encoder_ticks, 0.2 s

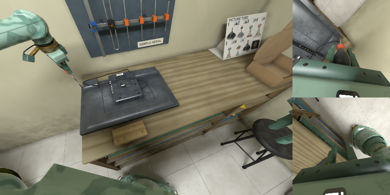R joints 96 81 -69 136 -124 126 101, 355 -328 968, -1 1 -100, -100 0 1, 30. L joints 107 71 -95 88 114 -102 -158, 537 501 918, 13 13 -98, 43 88 18, 35. Torso joints 238. Base. Head 11 53. Camera 183 15 1263, 59 12 -80, 20 -98 0
3135,2971,1267,3595,639,3476,3202,30,3270,2857,966,3047,3342,887,256,35,238,0,0,2048,2178,2649

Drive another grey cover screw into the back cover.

3135,2971,1267,3595,639,3476,3202,30,3279,2857,962,3044,3354,882,451,0,238,0,0,2048,2178,2648
